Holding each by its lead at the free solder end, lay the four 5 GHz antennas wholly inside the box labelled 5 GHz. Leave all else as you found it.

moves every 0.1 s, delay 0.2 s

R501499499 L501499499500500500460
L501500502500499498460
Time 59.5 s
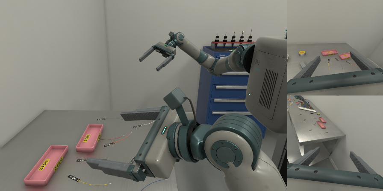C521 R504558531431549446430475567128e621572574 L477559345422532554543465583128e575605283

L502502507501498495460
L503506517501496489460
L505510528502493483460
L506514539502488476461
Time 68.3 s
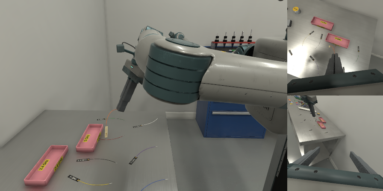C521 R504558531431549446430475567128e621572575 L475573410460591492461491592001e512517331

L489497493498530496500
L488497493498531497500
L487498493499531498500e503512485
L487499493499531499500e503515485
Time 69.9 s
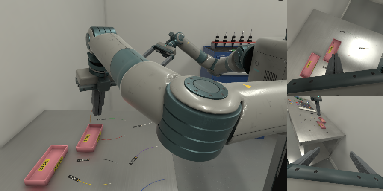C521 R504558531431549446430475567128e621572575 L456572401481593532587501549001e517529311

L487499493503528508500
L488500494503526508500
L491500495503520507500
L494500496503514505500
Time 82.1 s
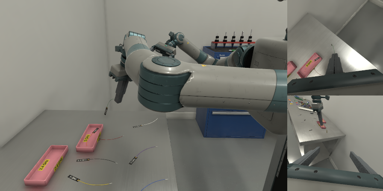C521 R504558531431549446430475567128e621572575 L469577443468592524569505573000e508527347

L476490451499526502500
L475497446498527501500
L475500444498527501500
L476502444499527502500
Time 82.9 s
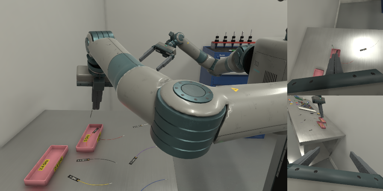C521 R504558531431549446430475567128e621572575 L453572411479588542597512523000e515532317

L490500475500512502500
L493499483500508501500
L497500491500504501500
hold
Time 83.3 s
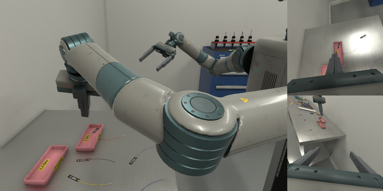C521 R504558531431549446430475567128e621572575 L447572400485588546599515504000e517534311

hold
hold
hold
hold
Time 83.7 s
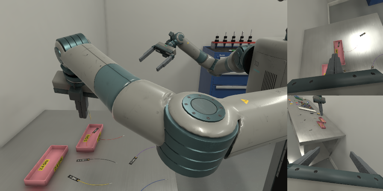C521 R504558531431549446430475567128e621572575 L447573398486587547599515502000e517535311

hold
hold
hold
hold
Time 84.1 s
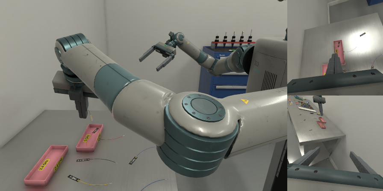C521 R504558531431549446430475567128e621572575 L447573398486587546599515502000e517535311

L501502499
L501507499
L501516500500501500500
L500524500
L501528498498503500500
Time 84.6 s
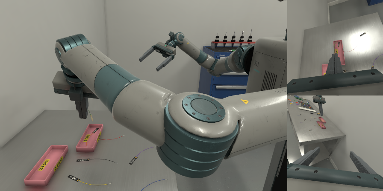C521 R504558531431549446430475567128e621572575 L447573398486587546599515502000e517535311

L502528495495505500500
L503526490490509500500
L504525488487511500500
L503524488485513499500
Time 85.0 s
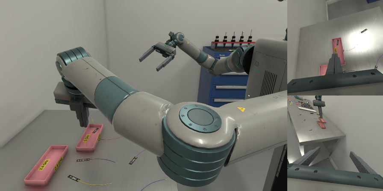C521 R504558531431549446430475567128e621572575 L447582398487588545599515498000e517539311

L503524490485514498500
L502524492485514498500
L502523494485514498500
L502519496487511498500
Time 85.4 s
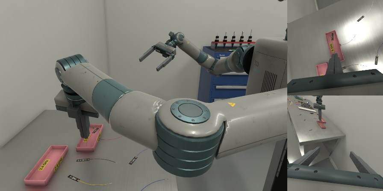C521 R504558531431549446430475567128e621572575 L447591394494595532598512482000e514539317

L502513497491508498500
L502507498495505499500
hold
hold
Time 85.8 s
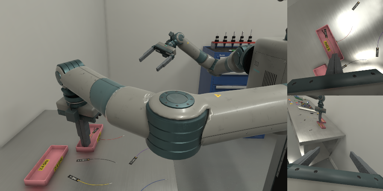C521 R504558531431549446430475567128e621572575 L448599393500599517594506467000e512539325

hold
hold
hold
hold
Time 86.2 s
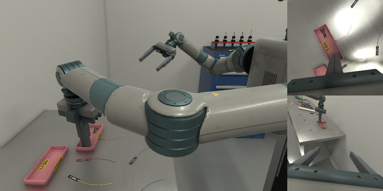C521 R504558531431549446430475567128e621572575 L448599393501599515593505464000e511539326

hold
hold
hold
hold
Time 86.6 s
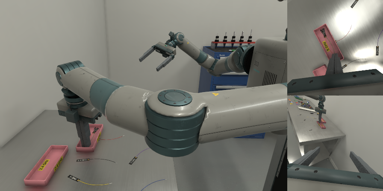C521 R504558531431549446430475567128e621572575 L448599393501599515593505465000e511539326

hold
hold
hold
hold
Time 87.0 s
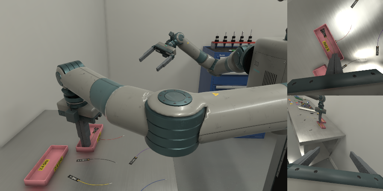C521 R504558531431549446430475567128e621572575 L448599393501599515593505465000e511539326

hold
hold
hold
hold
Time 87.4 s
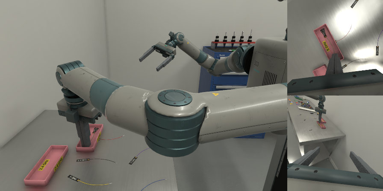C521 R504558531431549446430475567128e621572575 L448599393501599515593505465000e511539326

hold
hold
hold
hold
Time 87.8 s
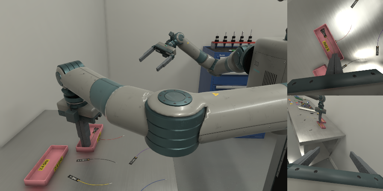C521 R504558531431549446430475567128e621572575 L448599393501599515593505465000e511539326

hold
hold
hold
hold
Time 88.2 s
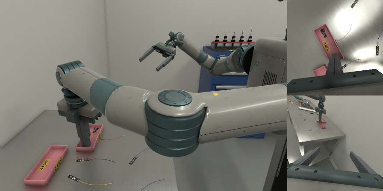C521 R504558531431549446430475567128e621572575 L448599393501599515593505465000e511539326

hold
hold
hold
hold
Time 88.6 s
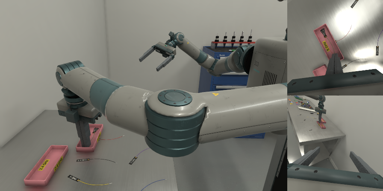C521 R504558531431549446430475567128e621572575 L448599393501599515593505465000e511539326

L501499499500500500509
hold
hold
hold
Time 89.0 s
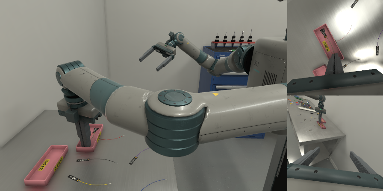C521 R504558531431549446430475567128e621572575 L448599393501599515593505465002e511539326

L501497499
L501493499
L501485499
L502474498
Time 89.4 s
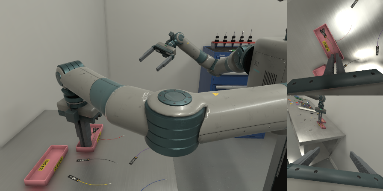C521 R504558531431549446430475567128e621572575 L448599393501599515593505465008e511539327

L504468496500497500509
L507469491499489500500
L510476486498480500500
L513485481498471500500
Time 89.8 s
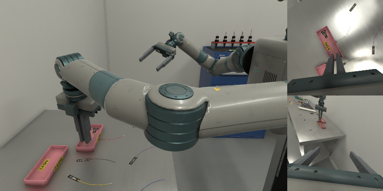C521 R504558531431549446430475567128e621572575 L448592393501599515594505465017e511535326

L515492478498466500500
L517496476499464501500e510494472
L518498476500463501500
L518498475500463501500
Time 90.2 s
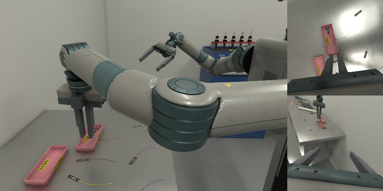C521 R504558531431549446430475567128e621572575 L452586387496599512600505494017e514531319

L518498475501463501500
L518498475501463501500
L518499475502463502500
L518499476502463502500
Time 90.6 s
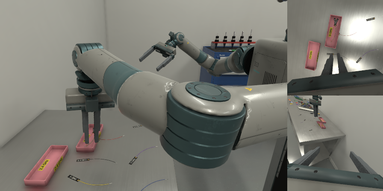C521 R504558531431549446430475567128e621572575 L457586379490599509593507537017e518530308

L518501475503463503500
L518502476503463503500
L517503476504463504500
L517504477504464504500
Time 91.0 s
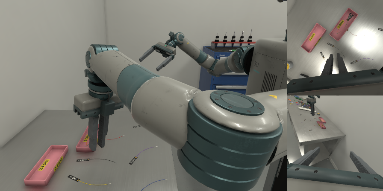C521 R504558531431549446430475567128e621572575 L463585371483598505568507573017e523530299

L517506477505464504500
L516508477506464504500
L516509477506464505500e516506479
L515510478506466505500e514506483
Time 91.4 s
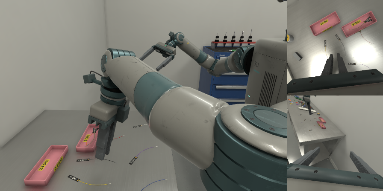C521 R504558531431549446430475567128e621573575 L469587363477597501530506595017e529531290

L514509481506470505500e513505485
L511508485505477503500
L507504491503485502500
L504502495502492501500
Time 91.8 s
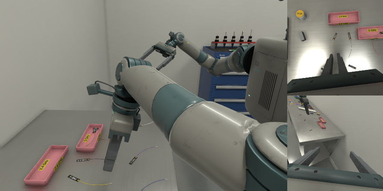C521 R504558531431549446430475567128e621572575 L474591356471596498489499599017e534533283

hold
hold
L501499499
hold
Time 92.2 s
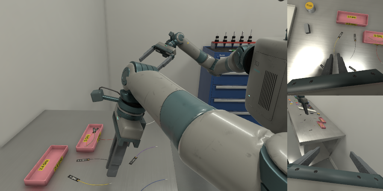C521 R504558531431549446430475567128e621572575 L475592353470595497475495597017e536534281

L500500499500500499500
L500503499500500496500
L500506498501499491500
L499511498502499485500
L499513497503499482500
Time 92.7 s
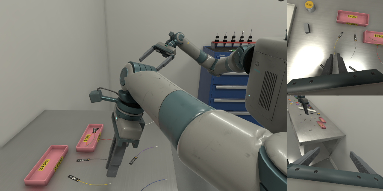C521 R504558531431549446430475567128e621572575 L475592353471596497475496597017e536534281

L499513498503499480500
L499512498502499483500
L500512498501499489500
L500513499
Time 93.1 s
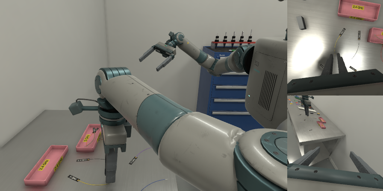C521 R504558531431549446430475567128e621572575 L474597353490600499474498596017e532536286

L501511498
L501507499
hold
hold
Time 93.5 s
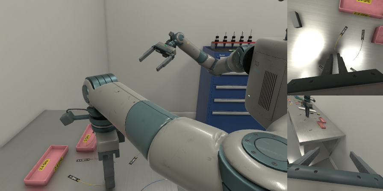C521 R504558531431549446430475567128e621572575 L474601353500600500473500596017e530538289

hold
L501500499500500500495
hold
hold
hold
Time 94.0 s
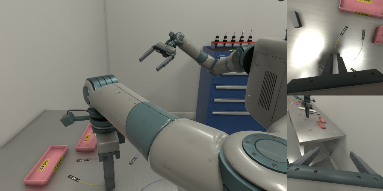C521 R504558531431549446430475567128e621572575 L474602353500600500473500596011e530538288

hold
hold
L500500499500500500497
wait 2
L501500499500500500497
hold
